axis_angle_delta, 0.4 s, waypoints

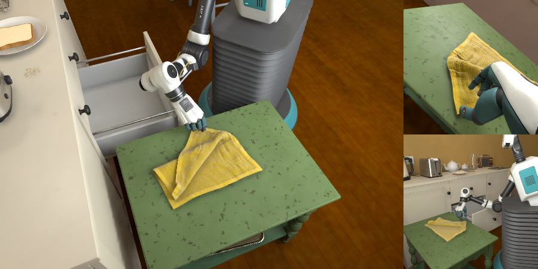R 529 -18 575, -16 8 -98, 39 92 1, 22, tips 15 21 124, 15 73 125, 6 44 74, -10 40 66, -21 39 60. Camera 1096 311 1383, -53 -29 -80, -48 88 0

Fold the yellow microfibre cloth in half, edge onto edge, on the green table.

position: 0.0 0.1 -2.6; gripper: 2.2; thumb: -0.1 0.0 0.0; index: 0.0 0.1 0.0; middle: 0.0 0.0 -0.1; ring: 0.0 0.0 0.0; little: 0.0 0.0 0.0
